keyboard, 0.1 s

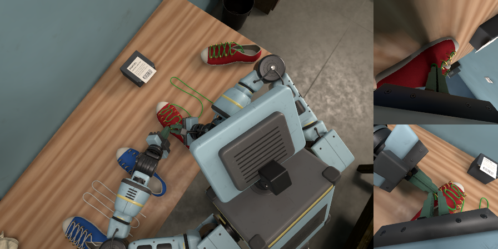R -43 1075 185, -73 65 21, -7 -38 92, 11. L -74 1094 183, 32 57 76, -38 -65 65, 2. Base. Camera 1175, 1 98 19, 100 -1 0

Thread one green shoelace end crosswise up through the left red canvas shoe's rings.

R> x11 L> x1
